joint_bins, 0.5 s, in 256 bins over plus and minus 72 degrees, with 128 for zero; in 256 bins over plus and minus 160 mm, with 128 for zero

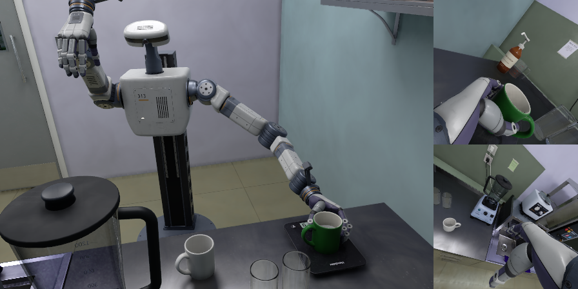R joints 133 -4 -84 25 87 -98 29, 624 -34 548, 0 0 -100, 100 0 0, 96, tips 15 -12 123, 21 106 124, 4 106 125, -13 107 122, -28 104 102. L joints 31 55 -26 61 1 -9 142, 718 602 75, 92 -33 -21, -34 -94 0, 71, tips 15 -4 124, 21 -90 126, 4 -90 125, -13 -90 122, -28 -90 109. Torso joints 606. Camera 1524 359 733, -90 -7 -42, -5 100 -5

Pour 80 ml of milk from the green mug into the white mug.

128 129 128 131 128 128 129 255 128 128 128 128 128 128 128 128 128 128 128 128 128 128 128 130 133 124 134 133 124 128 148 128 129 128 128 130 127 128 132 128 128 128 128 128 131 128 128
